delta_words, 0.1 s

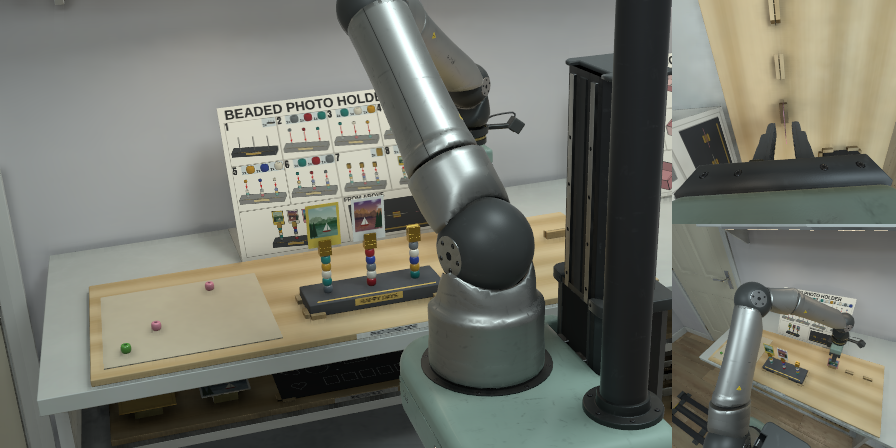R 201 586 1578, 0 100 0, 25 0 -97, 22. Base. Camera 682, -2 36 93, 100 6 0

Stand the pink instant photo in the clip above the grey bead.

R down 14 tipaway 0 close 9
